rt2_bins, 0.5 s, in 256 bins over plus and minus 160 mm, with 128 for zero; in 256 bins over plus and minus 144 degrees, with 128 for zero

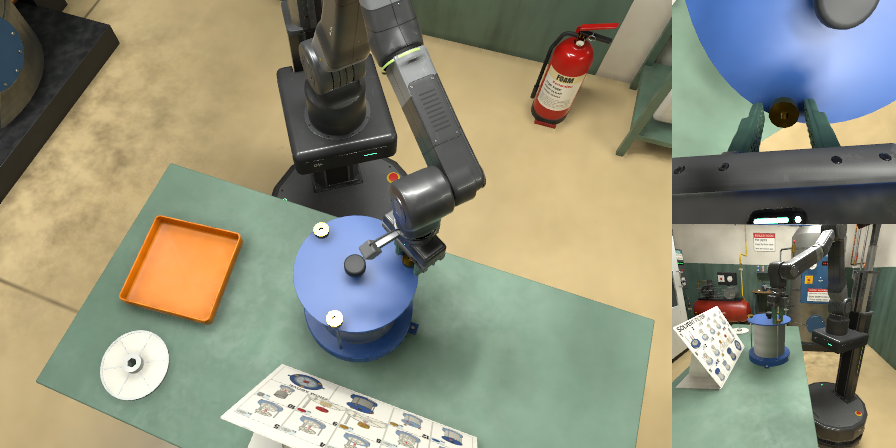R 546 46 243, 0 0 -100, -91 -41 0, 41. Base. Camera 917 -111 1170, -45 4 -89, 20 98 -6

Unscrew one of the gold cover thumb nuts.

0 128 128 128 128 128 71 160 128 128 128
